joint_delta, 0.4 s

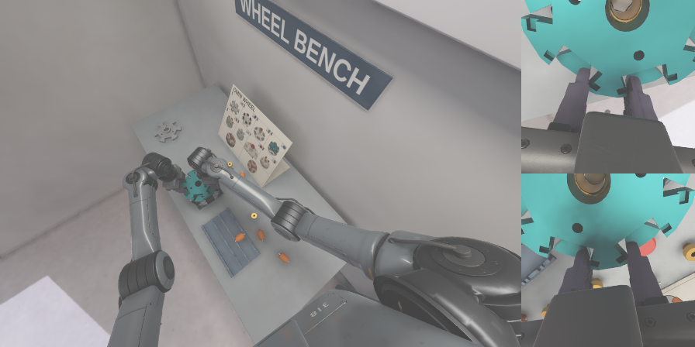R joints 33 -14 -20 59 -2 -95 -40, 572 2 959, 0 0 -100, 92 -39 0, 39. L joints 45 -3 -5 43 -49 -87 -58, 629 139 958, 0 0 -100, -92 38 0, 39. Torso joints 583. Base. Camera 212 -30 1693, 36 -21 -91, -50 -87 0

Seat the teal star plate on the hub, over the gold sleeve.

R495500498508500496501487 L493498511514489489506486 B500500500
